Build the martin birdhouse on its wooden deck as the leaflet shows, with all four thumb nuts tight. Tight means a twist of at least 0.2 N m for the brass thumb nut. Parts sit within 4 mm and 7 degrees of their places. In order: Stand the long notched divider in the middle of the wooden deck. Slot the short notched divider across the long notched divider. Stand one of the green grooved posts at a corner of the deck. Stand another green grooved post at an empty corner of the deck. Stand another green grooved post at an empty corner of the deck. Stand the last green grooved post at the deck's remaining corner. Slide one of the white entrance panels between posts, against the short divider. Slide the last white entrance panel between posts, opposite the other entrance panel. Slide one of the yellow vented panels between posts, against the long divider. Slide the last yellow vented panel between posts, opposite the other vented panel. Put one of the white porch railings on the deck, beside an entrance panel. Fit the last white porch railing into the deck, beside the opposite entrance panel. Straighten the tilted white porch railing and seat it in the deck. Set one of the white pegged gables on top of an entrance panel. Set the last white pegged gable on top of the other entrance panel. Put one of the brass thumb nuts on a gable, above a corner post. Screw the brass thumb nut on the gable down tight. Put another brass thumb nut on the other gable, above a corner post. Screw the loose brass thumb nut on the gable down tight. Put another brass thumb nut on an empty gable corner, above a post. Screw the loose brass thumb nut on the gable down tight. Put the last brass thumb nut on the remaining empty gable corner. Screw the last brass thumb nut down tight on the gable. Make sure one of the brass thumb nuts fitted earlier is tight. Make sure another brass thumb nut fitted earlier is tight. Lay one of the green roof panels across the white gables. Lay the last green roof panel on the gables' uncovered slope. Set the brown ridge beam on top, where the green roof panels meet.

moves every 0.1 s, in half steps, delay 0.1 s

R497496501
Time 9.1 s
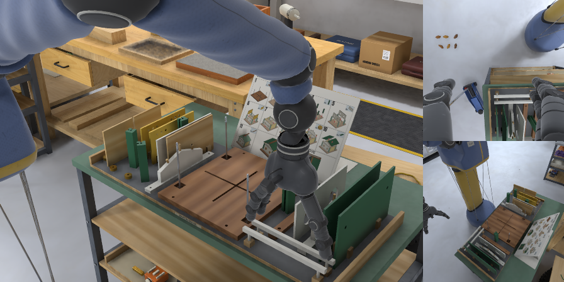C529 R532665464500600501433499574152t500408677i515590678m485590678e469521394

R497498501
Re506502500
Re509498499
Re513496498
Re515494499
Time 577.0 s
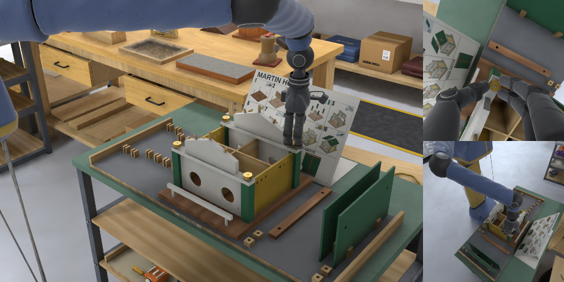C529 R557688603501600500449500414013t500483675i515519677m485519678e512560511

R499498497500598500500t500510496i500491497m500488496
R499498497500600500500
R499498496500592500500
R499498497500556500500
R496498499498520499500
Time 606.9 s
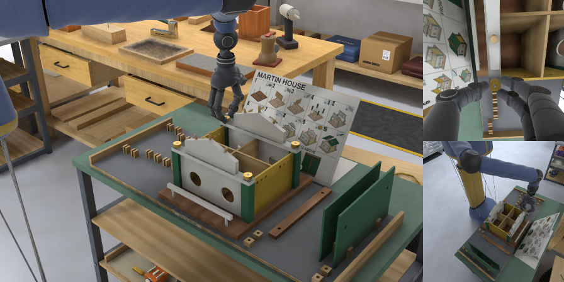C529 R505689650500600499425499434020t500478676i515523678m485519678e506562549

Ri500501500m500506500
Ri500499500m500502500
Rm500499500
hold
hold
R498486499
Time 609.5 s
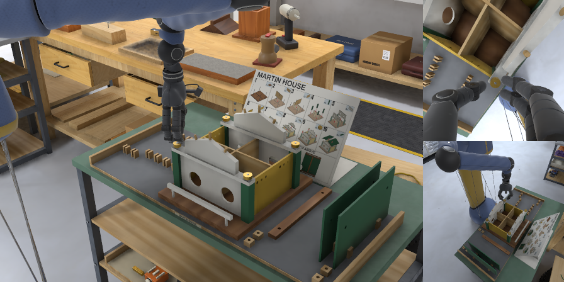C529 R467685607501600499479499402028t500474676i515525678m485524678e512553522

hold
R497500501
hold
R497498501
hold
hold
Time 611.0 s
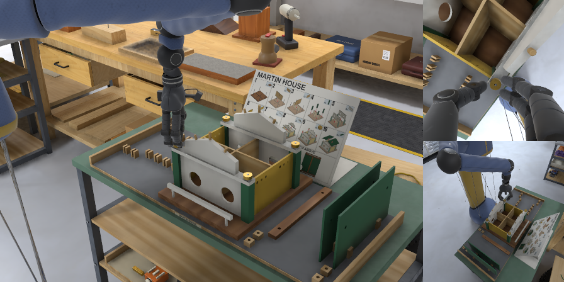C529 R466688608501600499479499402025t500476676i515524678m485523678e512556523

Rm500501500
R496500501
Rt500503500i500501500m500496500
hold
Rt500504500
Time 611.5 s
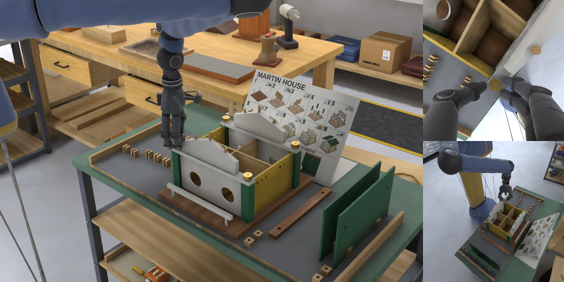C529 R466689608501600499479499402023t500477676i515524678m485522678e512556523

Rt500504500m500495500
Rm500500501
Rt500504500m500501500
Rt500499500m500499499
Rt500506497i500494498m500492497
Rt500511495i500491497m500488496
Rt500511496
R498498499500504500500t500512495i500491497m500489496
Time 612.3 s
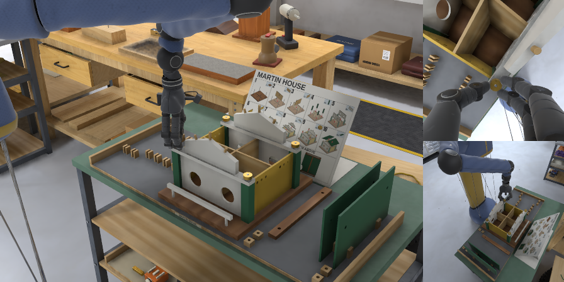C529 R466689608501600499479499402014t500483675i515522677m485517678e512556523

R498498499500514500500t500515494i500489497m500487496
R498496499500526500500t500516493i500488496m500486495
R500496500500532500500
R500498500500534500500i500488496
R500498500500534500500t500518492i500487495m500486494
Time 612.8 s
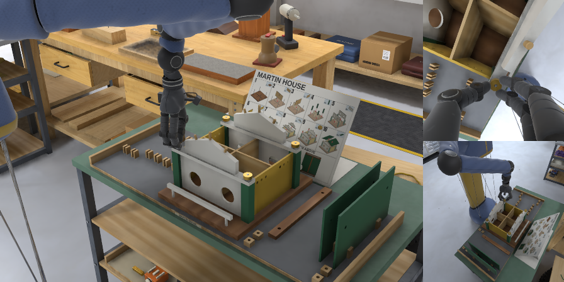C529 R466689608501600499460500409012t500483675i515521677m485516677e512558522

R499498497500534500500t500521491i500485495m500483493e503504492
R499498497500534500500t500523489i500483494m500481492
R499498497500534500500i500484494
R499500497500534500500
R499500497500534500500m500479491
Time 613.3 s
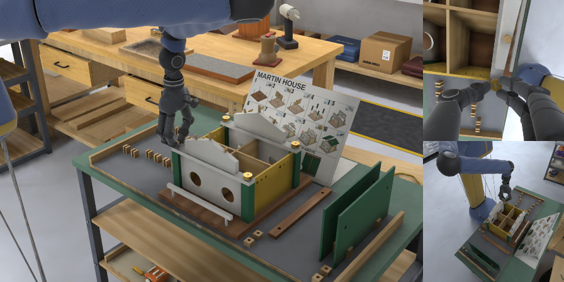C529 R467689608500600500433500426011t500484675i515519676m485517678e512559520

R496500499500522500500
Rt500521490i500487495m500477490
hold
Rt500514494i500490497m500480491
Ri500490496m500486494
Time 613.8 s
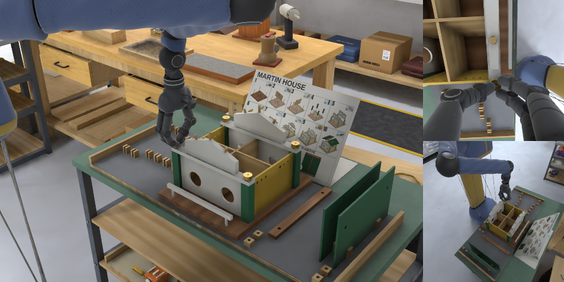C529 R467688607500600500424500435001t500492671i515517676m485515677e512560519

Rt500503499i500494498m500491496
Rt500492503i500502501m500502500
Rt500483505i500507502m500509501
Rt500481505i500509502m500510501
Rt500478506i500509502m500511501
Rt500477507i500505501m500505501
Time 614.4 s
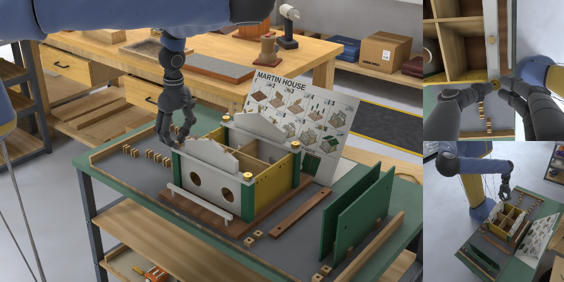C529 R467689607500600500424500435024t500477675i515524678m485524678e512560519

Rt500492502i500501500m500501500
Rt500502500
Rt500506499i500499500
hold
R498498499
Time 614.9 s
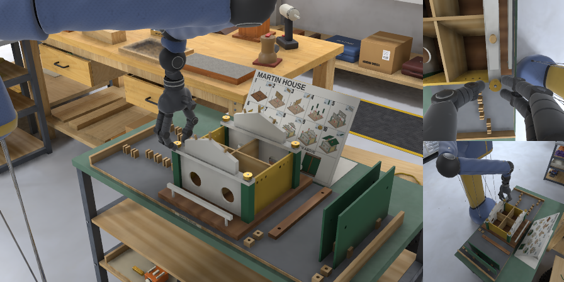C529 R467689607500600500424500435029t500473677i515525678m485525678e512560519

hold
hold
hold
R497496501497488501500
R497496503495472502500
R495496502495460502500e498488518
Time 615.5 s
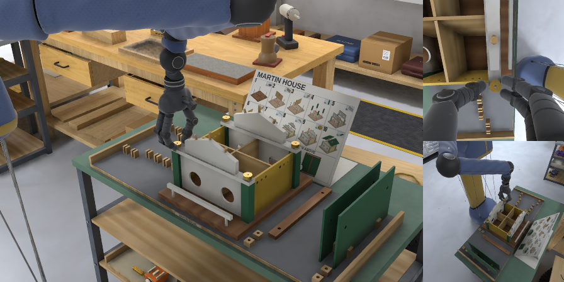C529 R467689607499600498429498430028t500474677i515525678m485525678e512560521

R495496502492452504500t500501500
R495496502492448506500i500499500m500499500
R497498503492448504500
R496500501495456502500t500504498i500497499m500497499
R495500502500468500500t500504500i500497500m500497500
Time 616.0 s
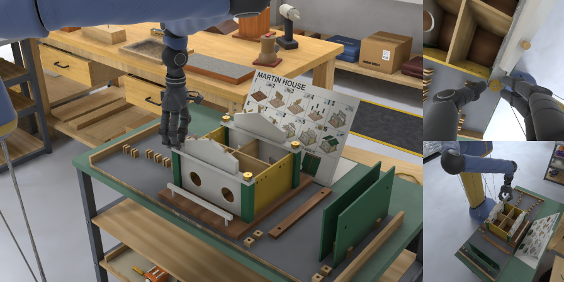C529 R466689608498600491468491406027t500475677i515524678m485524678e511557528

R496500501500484500500t500505500i500496500m500495500
Ri500501501
Rt500504500m500496500
Rt500505500i500502500m500495500
Rm500500501
Rt500506497i500493498m500495498
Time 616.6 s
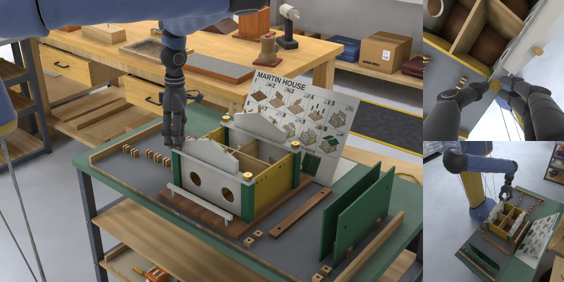C529 R466690608499600490478490403017t500482677i515524678m485520679e511556529

Rt500513494i500486496m500488495
Rt500520490i500481493m500482492
Rt500515494i500487496m500487495
Rt500516493i500487496m500487495
R498496499501512498500
R500496500500526500500e501500490
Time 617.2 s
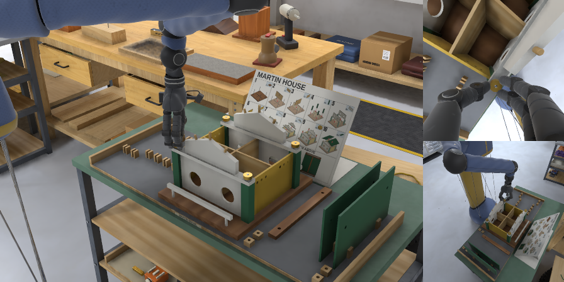C529 R466690608499600491472491404013t500483676i515520678m485518677e511557529

R500496500500530500500
R500496500500530500500
R500498500500532500500t500518492i500486495m500485494
R500498500500532500500t500520491i500485494m500483493
R501496498500532500500t500522489i500483493m500481492
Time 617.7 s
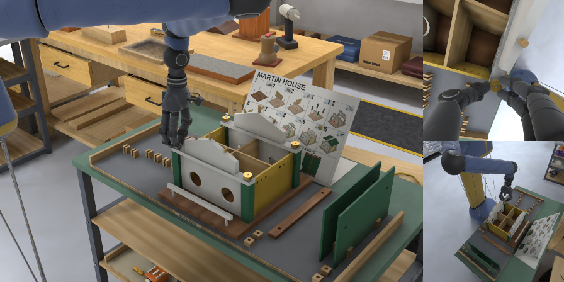C529 R467690608496600492448491415012t500484675i515519678m485518677e511558526

R501498498500532500500
R501498498500532500500
R498496499500530500500t500521490i500484494m500479492
R497496501500518500500
Ri500487495m500477491
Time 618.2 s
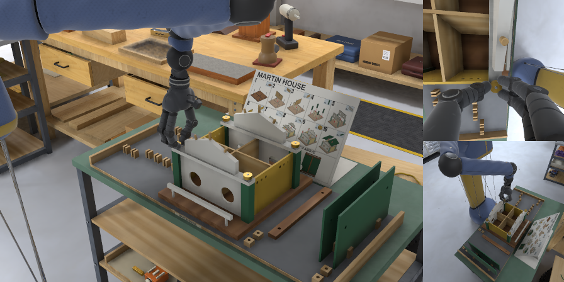C529 R468690607493600493428491431011t500484675i515517677m485520678e512560522

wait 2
Rt500526487i500483493m500472488
R496496501501502498500t500527486i500482493m500471487
Rt500525487i500484493m500473488
Rt500523488i500486494m500474488
Rt500512495i500493497m500486495
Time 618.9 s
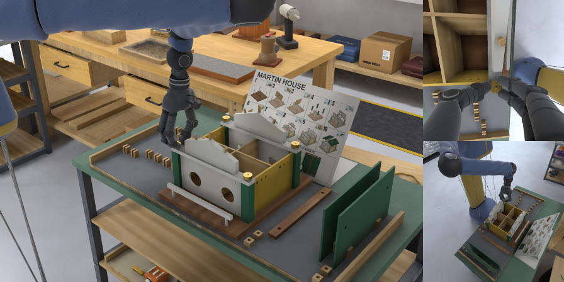C529 R468690607494600494428491431013t500483676i515517677m485521679e512560522

Rt500501500i500499500m500500501
Rt500499500i500502500m500502500
R495498502t500498500i500503500m500503500
Rt500498499
hold
Ri500501500
hold
R496496501t500496501i500504500m500501500
R497492501t500495501i500506500
R497478501t500495502i500506501
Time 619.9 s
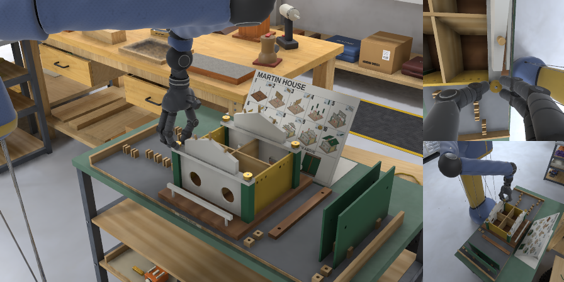C529 R467690607494600494427491432021t500479675i515522677m485524678e512560522

R498456499t500496501
R508432494500504500500t500498501i500499501e502454477
R522414487501508498500t500499500
R535406479501512496500m500499500
R544410471501518496500
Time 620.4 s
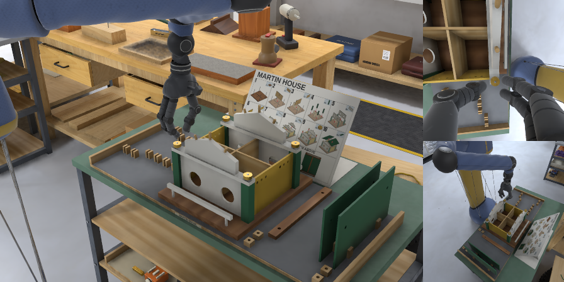C529 R471673605495600495425493435027t500475677i515525678m485524679e512549513

R559422466503522497500t500501500i500499500
R571440462504526495500i500499500e496474416
R579458456504530495500t500502499i500498499m500497499e492466416
R584472454505534493500t500501500i500499500m500499500e488464419
R588484451505536493500t500502499i500498499m500498499e488486419
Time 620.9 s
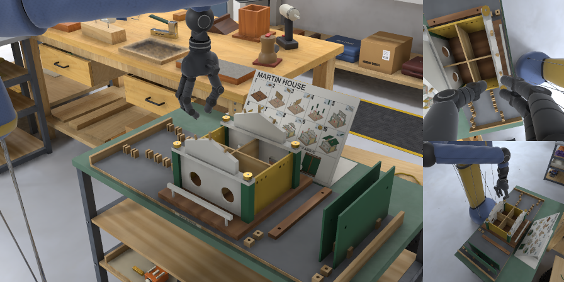C529 R493656593499600501409499458023t500476676i515523678m485522678e510539490

R588496451507536492500t500505499i500496499m500496499e488508419
R588508451507534492500t500501500i500499500m500498500
R588516449505534491500t500505499i500496499m500495499
R586522450505534491500t500500501i500500501m500500501
R584524454505534491500t500504499i500497499m500497499e488524443
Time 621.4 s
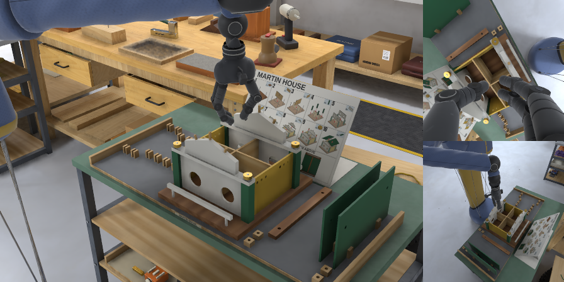C529 R516658581505600506401506487017t500480676i515520677m485519677e507543470

R584526454507534492500t500498501i500501501m500502501e488520451
R585528452507534492500
R585528452505534491500t500498501i500500501m500501501
R583528451505534491500
R584526454507534492500t500501500m500498500e491520471
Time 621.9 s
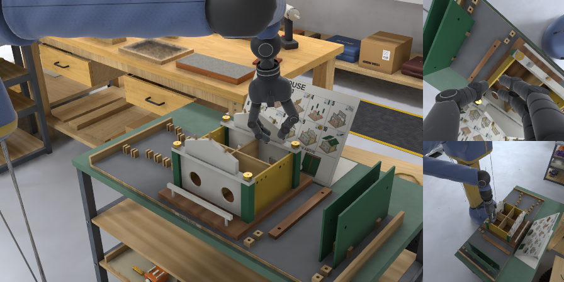C529 R541667568513599508403512520018t500479676i515520678m485520678e504549459

R585526452507534492500m500499500e493516478
R585526452506534489500t500502499i500498499m500498499
R584526454506532489500t500501500i500499500m500500499
R584526454508532490500t500501500i500498500m500498500
R584526454508534490500t500505499i500496499m500496499e499518496
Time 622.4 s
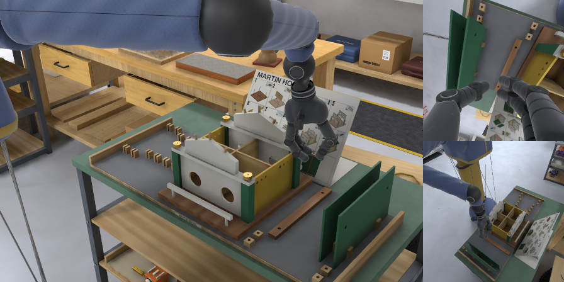C529 R566675554522597509415515551015t500481676i515518678m485518677e502554454

R575526457505530491500t500502500i500498500m500499500
R560520468505522493500t500507498i500494498m500495498
R539516480504516495500t500498501i500501501m500502501
R519510490m500502501
R508506496501504496500i500503501
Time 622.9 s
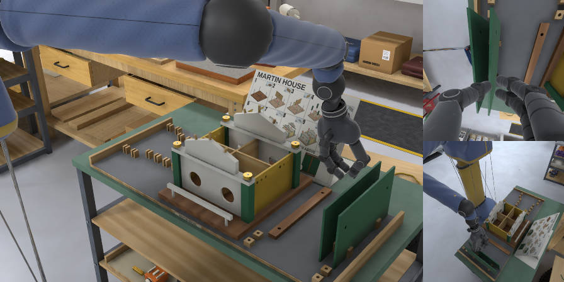C529 R584682545528596507430516569010t500483676i515515678m485516678e503557454

R501504498
hold
hold
hold
R499506502
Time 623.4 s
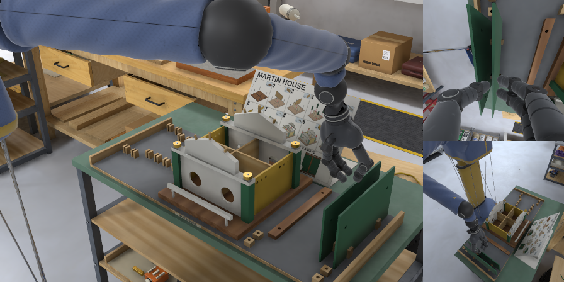C529 R585683545530595507430516570012t500482677i515517678m485517678e502557454

R501518503
R508530503
R510536501
R508532503
R503520503
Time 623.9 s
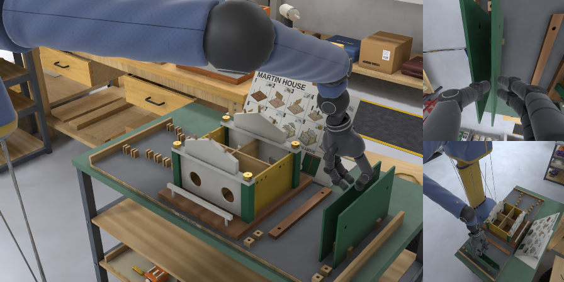C529 R587692545529595507430516570012t500482677i515517678m485517678e504561458

R500508500e505502515
hold
hold
Rt500504500i500496500m500496500
Rt500505500i500495500m500495500
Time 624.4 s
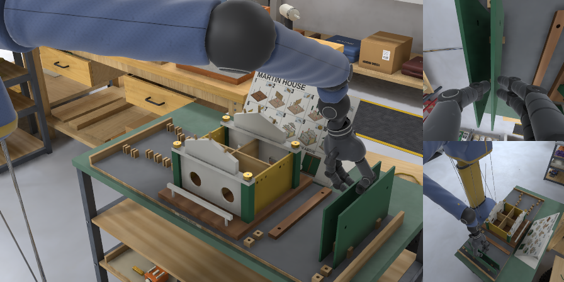C529 R588693545530595507430516570012t500482677i515516678m485517678e504561459

Rt500505500m500495500
Rt500505500i500495500m500495500
Rt500500499i500498500m500498500
Rt500511495i500492496m500491496
Rt500522488i500483492m500483492
Rt500531482i500477488m500476488
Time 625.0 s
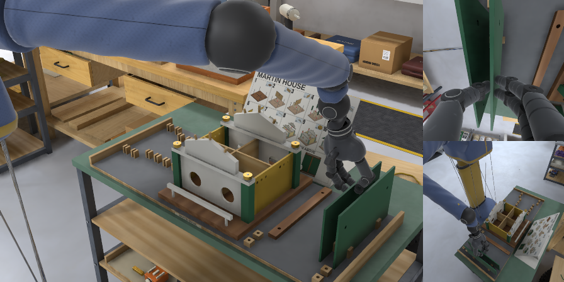C529 R588693546530595508430516570001t500487676i515511678m485511678e504561459

hold
hold
Rt500529484i500477489
hold
R498492499m500477488
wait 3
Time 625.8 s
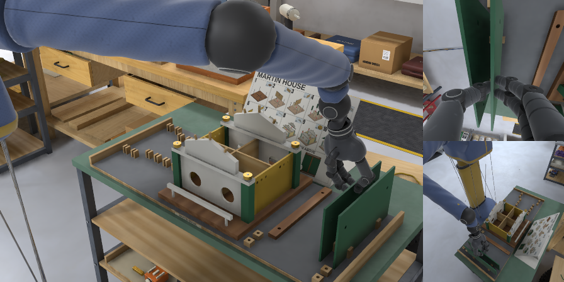C529 R588693546529595508430516570000t500488676i515511677m485511677e504561459

R498492499506498506500
R499490497514494515500
R502486494517494519500
R501476496519494519500
R498450499514494514500
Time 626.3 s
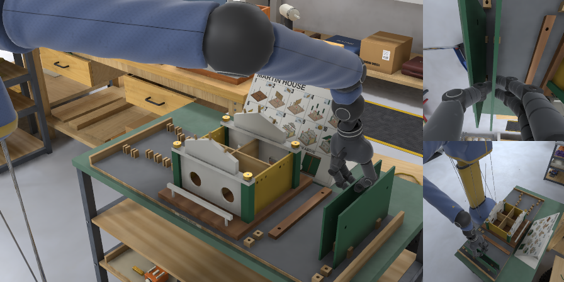C529 R588691545516597520426498568000t500489675i515511678m485511678e503561456

R495426502508498507500
R486420510511500512500
R478428515520498522500t500526485i500475488m500476488
R474440518525498526500
R474450518526500528500
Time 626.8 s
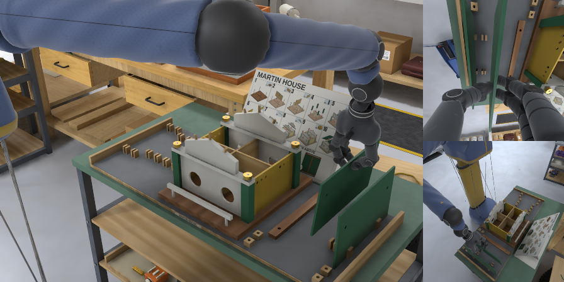C529 R584673548501594535427477564000t500490675i515511678m485512678e501558450

R472452520526498528500e504500508
R469450521526498528500e506502508
R466446524527498526500e502504507
R463446525529498527500
R461444526528498529500
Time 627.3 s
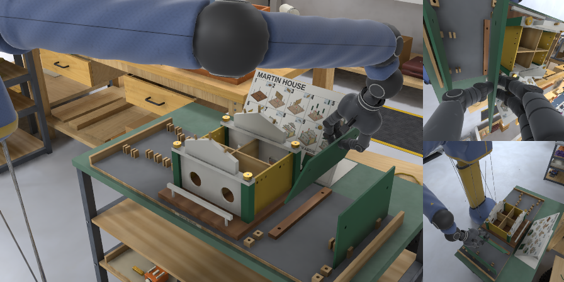C529 R575659555478580556436445554000t500490675i515512678m485512678e500558448

R461442526528498529500
R460438530528498529500
R454436533528498529500
R449436535528498529500t500525486i500475487m500475487
R444442537528496529500
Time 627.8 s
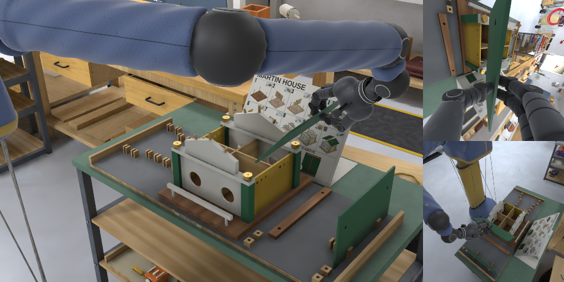C529 R564643564459556572454419536000t500490675i515512678m485512678e499561445

R437464546528498529500e493528489
R430488554528498529500e488536485
R420504557527498526500e490544481
R417514562524500523500e486546485
R417520560520500520500e491548495
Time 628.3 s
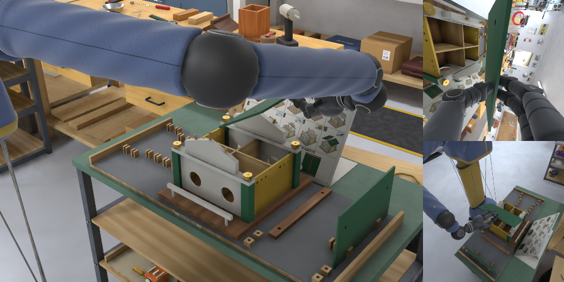C529 R545640578447527580474405515000t500490675i515512678m485512678e496569440

R419524556517500517500
R420534557512502513500
R420540558509502510500
R420546558508502507500t500524487i500474486m500474486
R422552557507502505500
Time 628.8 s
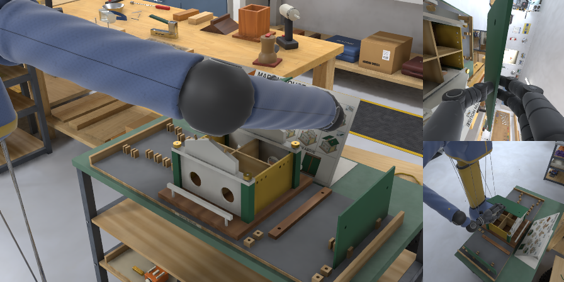C529 R524650594445514582484401506000t500490675i515512678m485512678e495581442

R426558554
R429564551e509542535
R446562538501502503500e508538532
R463552525
R481538510
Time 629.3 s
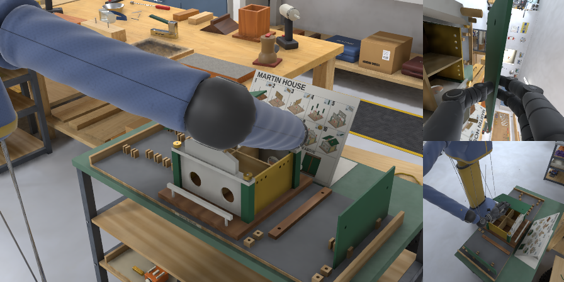C529 R509666606445511583486401504000t500490675i515512678m485512678e496591449

R490524503
R496512501
R496504501
hold
R497498501
